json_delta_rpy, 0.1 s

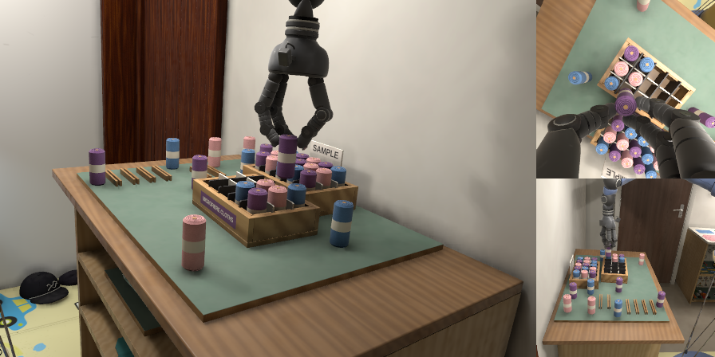R 763 -131 183, -3 -3 -100, -74 67 0, 17, tips 0 -25 176, 15 24 178, -15 6 176. Base. Camera 479 -918 339, 29 92 -28, 96 -28 8

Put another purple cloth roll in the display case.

{"arm": {"position": {"x": 0.0, "y": 0.3, "z": -6.0}, "rotation": {"roll": 0.2, "pitch": 0.1, "yaw": -0.1}, "grip": 0.02, "index": {"index_x": 0.0, "index_y": -1.0, "index_z": 0.0}}}
